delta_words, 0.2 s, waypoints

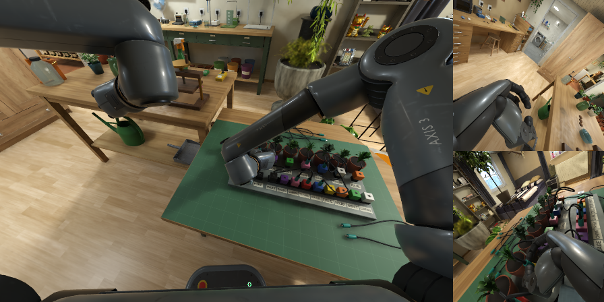R 134 453 419, -7 51 86, 98 18 -3, 0, tips 17 35 107, 25 56 109, 6 45 64, -14 43 56. L -254 183 372, -21 40 89, 90 -27 33, 5, tips 17 -31 108, 25 -61 109, 6 -44 75, -13 -40 66. Base. Head -1 47. Camera 527, 0 74 68, 100 0 0

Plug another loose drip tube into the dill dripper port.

R right 1 down 4 near 5 tipaway 0 open 1t501507498i499493496m500500500r500500500 L right 1 close 1t500500500i501500500m500500500r500500500 B500500500
